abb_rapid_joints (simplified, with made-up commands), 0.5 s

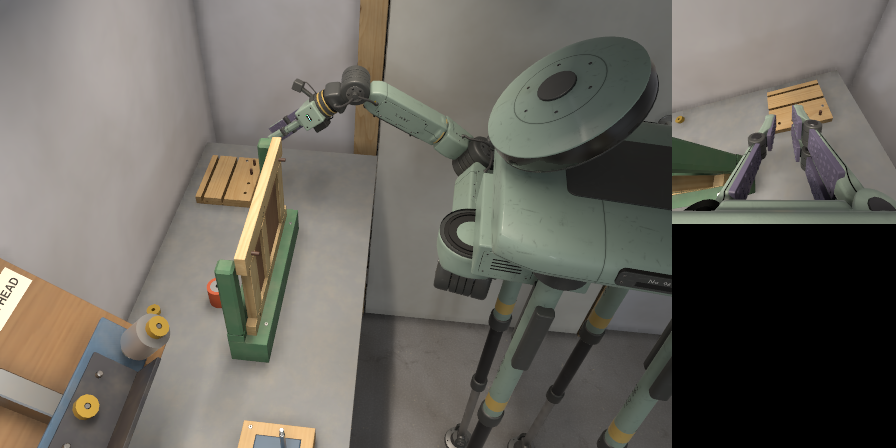R joints 96 87 -59 107 -88 69 20, 719 -312 203, 77 9 -63, -5 -98 -20, 20. Torso joints 616. Base. Camera 331 799 1059, 14 -69 -71, -98 -22 1
MoveAbsJ [96.0,86.9,-59.1,106.8,-87.7,69.3,19.6], v10, fine, tool0;
g_MoveTo 19.7;
Set_torso [615.6];
Set_base [0.0,0.0,0.0];

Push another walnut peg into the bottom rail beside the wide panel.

MoveAbsJ [96.0,86.8,-59.1,106.8,-87.7,69.2,19.5], v30, fine, tool0;
Set_base [9.4,-11.2,0.0];
